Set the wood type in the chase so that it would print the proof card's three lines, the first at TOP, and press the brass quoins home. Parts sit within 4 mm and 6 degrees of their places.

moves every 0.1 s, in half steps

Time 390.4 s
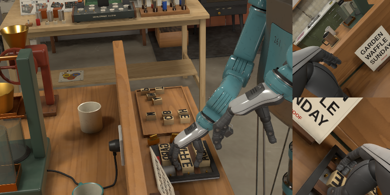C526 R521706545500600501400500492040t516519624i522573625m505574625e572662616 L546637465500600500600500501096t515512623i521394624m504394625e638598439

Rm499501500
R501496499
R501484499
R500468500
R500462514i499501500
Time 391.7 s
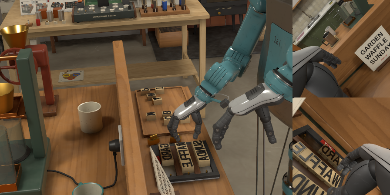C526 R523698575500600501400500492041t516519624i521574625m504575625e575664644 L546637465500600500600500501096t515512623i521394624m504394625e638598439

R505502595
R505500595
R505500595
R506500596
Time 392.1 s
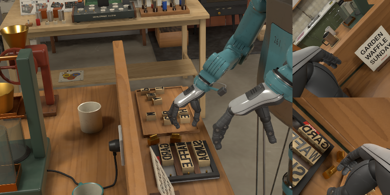C526 R525698596500600501400500492041t516519624i521574625m504575625e581659664 L546637465500600500600500501096t515512623i521394624m504394625e638598439

R506500596499502499500e519446592
R505504592
R504510585
R503514567
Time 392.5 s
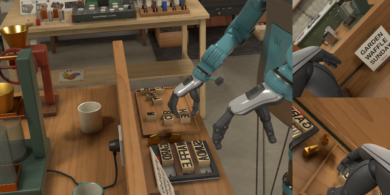C526 R526699615500600500400500493041t516519624i521574625m504575625e585647682 L546637465500600500600500501096t515512623i521394624m504394625e638598439

R502516548
R501512527
hold
hold
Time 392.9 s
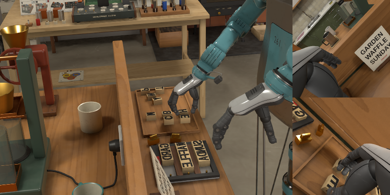C526 R526701622500600500400500493041t516519624i521574625m504575625e587642687 L546637465500600500600500501096t515512623i521394624m504394625e638598439

R500500500
hold
R501504501
R503518503501502501500
R503526503
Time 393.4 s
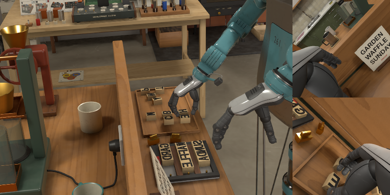C526 R527703622500600500400500494041t516519624i521574625m504575625e588642687 L546637465500600500600500501096t515512623i521394624m504394625e638598439

R501524501500502500500
R500516500
R501508499
hold
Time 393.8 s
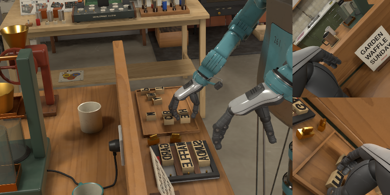C526 R527706622500600500400500495041t516519624i521574625m504575625e589644685 L546637465500600500600500501096t515512623i521394624m504394625e638598439

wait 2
Rt500502500i500499500m500498500
Rt500505500i500495500m500495500
Rm500495500
Rt499505500i500495500m500495500
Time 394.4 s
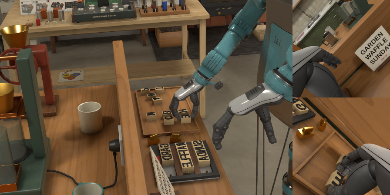C526 R527706622500600500400500495034t516522624i521571625m504571626e589644685 L546637465500600500600500501096t515512623i521394624m504394625e638598439

Rt499501500i500499500m500499500
Rt500507499i500496499m500498499
Rt501513497i500493498m500496498
Rt501516496i500491498m500495498
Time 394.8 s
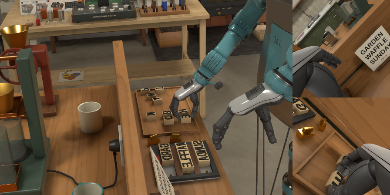C526 R527706622500600500400500495033t515522625i521570625m504570625e589644685 L546637465500600500600500501096t515512623i521394624m504394625e638598439

hold
Rt501516497i500490498m500494499
hold
R499496501t501515496
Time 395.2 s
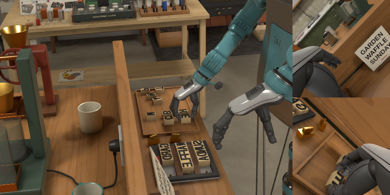C526 R527706622500600500400500495031t516524625i521570625m504570626e589644685 L546637465500600500600500501096t515512623i521394624m504394625e638598439

R499490501
R500474500
R500460497
R496460487
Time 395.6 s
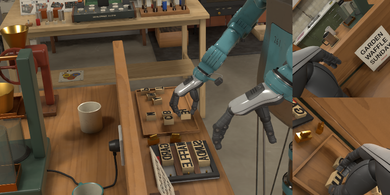C526 R527701622500600500400500495031t516524624i521569625m504570626e588642687 L546637465500600500600500501096t515512623i521394624m504394625e638598439

R492472472
R489486450
R483494433500498503500
R479500420e471552429
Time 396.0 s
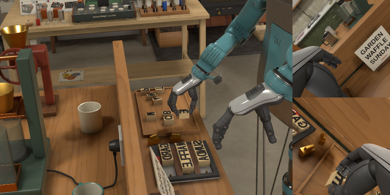C526 R524697613499600500400499494031t516524624i521569625m504570626e585649679 L546637465500600500600500501096t515512623i521394624m504394625e638598439

R477500412e467550419
R477500409500500503500e467544413
R478500407500498503500
R477500409500498503500
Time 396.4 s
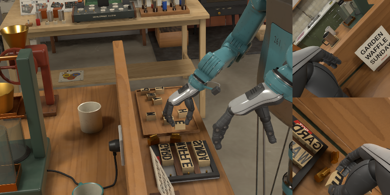C526 R519698594498600501400498493031t516524624i521569625m504570626e577659661 L546637465500600500600500501096t515512623i521394624m504394625e638598439

R477500409500498503500
R477500409498498504500
R477500409
R477500409
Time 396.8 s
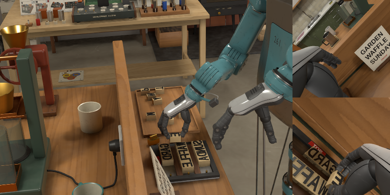C526 R514698574496600500400496492031t516524624i521569625m504570626e572663642 L546637465500600500600500501096t515512623i521394624m504394625e638598439

R477500409500498503500e471496417
R478500413498498504500e474490423
R479500420e479488429
R486506436
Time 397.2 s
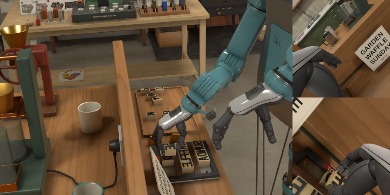C526 R509698555494600500401494492031t516524624i521569625m504570626e566661624 L546637465500600500600500501096t515512623i521394624m504394625e638598439

R490510454500498503500
R494508476
R497504491
hold
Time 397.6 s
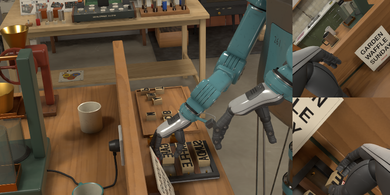C526 R507699549493600500401493491031t516524624i521569625m504570626e565660619 L546637465500600500600500501096t515512623i521394624m504394625e638598439

hold
R501510501500502506500
R504518502498502510500
R504520502498500507500
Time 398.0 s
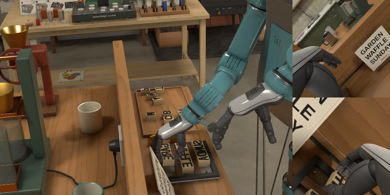C526 R508702549489599500401489492031t516524624i521569625m504570626e566661619 L546637465500600500600500501096t515512623i521394624m504394625e638598439

R503518500
R503512500t502515497m501493498
R503506500500500497500
R499504501502500490500
